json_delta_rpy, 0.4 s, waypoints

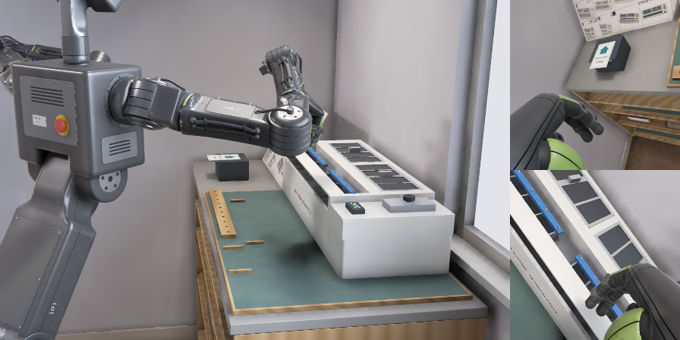R 436 -364 279, -15 6 -99, 90 -41 -17, 37, tips 15 21 125, 24 73 126, 6 73 125, -10 40 66, -21 39 59. L 409 250 249, 1 1 -100, -100 1 -1, 47, tips 15 -16 125, 24 -78 126, 6 -78 126, -10 -40 66, -21 -39 59. Base. Camera -948 -1238 639, 78 57 -26, 59 -80 1

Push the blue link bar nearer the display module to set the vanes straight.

{"right": {"position": {"x": -17.5, "y": 68.3, "z": 21.3}, "rotation": {"roll": -1.9, "pitch": -5.7, "yaw": 15.2}, "thumb": {"thumb_x": 0.1, "thumb_y": 0.1, "thumb_z": 0.0}, "index": {"index_x": 0.2, "index_y": -0.2, "index_z": -0.5}, "middle": {"middle_x": 0.0, "middle_y": -0.1, "middle_z": 0.0}, "ring": {"ring_x": -0.4, "ring_y": 0.0, "ring_z": -0.5}, "little": {"little_x": -0.5, "little_y": -0.1, "little_z": -0.1}}, "left": {"position": {"x": 0.0, "y": 0.0, "z": -0.1}, "rotation": {"roll": -0.1, "pitch": 0.0, "yaw": 0.0}, "thumb": {"thumb_x": 0.0, "thumb_y": 0.4, "thumb_z": 0.0}, "index": {"index_x": 0.0, "index_y": -0.6, "index_z": 0.0}, "middle": {"middle_x": 0.0, "middle_y": -0.7, "middle_z": 0.1}, "ring": {"ring_x": -0.1, "ring_y": -0.2, "ring_z": -0.1}, "little": {"little_x": 0.4, "little_y": 0.0, "little_z": -0.1}}}
